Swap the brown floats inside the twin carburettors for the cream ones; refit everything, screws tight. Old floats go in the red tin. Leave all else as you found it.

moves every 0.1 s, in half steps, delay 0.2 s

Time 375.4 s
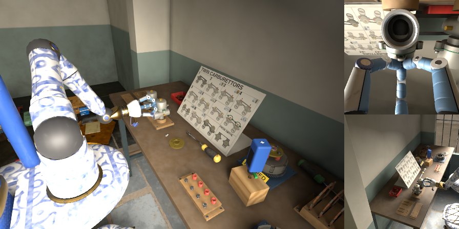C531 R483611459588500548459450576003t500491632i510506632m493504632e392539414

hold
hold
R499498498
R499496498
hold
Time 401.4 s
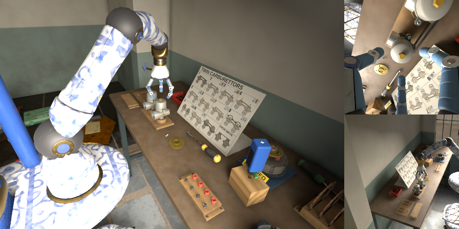C531 R489598463499600501588500548075t500454647i540523646m461523646e470514386

Rt500484503i514508503m486508503
Rt500476502i524514502m476514502
Rt500472499i526515499m474515499
Rt500482498m482510497
Rt500487497
Ri503502499
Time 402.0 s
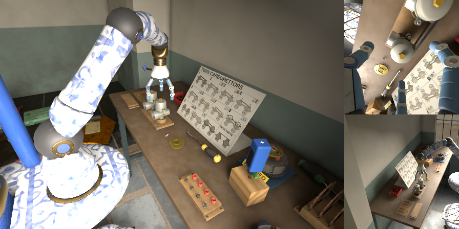C531 R489598463499600501588500548134t500425649i565538648m435538648e470514386

Rt500497499
Rt500505500i499499499m502499500
R502498491500508500500t500514500i494496500m507496500
R503498482500520500500i490494500m510494500
R506498469500534500500t500510500i490494500m510495500
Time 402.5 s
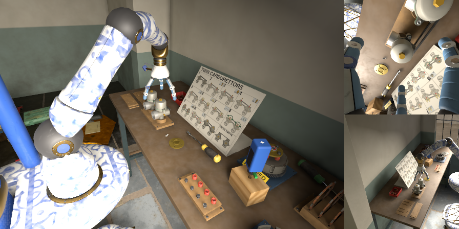C531 R489598463499600501588500547142t500421647i569540647m431540647e470514385

R509496458498546501500t500506500i491495500m509495500
R511498449498554501500t500505500i491495500m509495500
R510500445500558500500t500504500i491495500m509494500
R510502447500556500500t500505500i491495500m509494500
R511506451498554501500t500507500i491495500m510494500e487482475
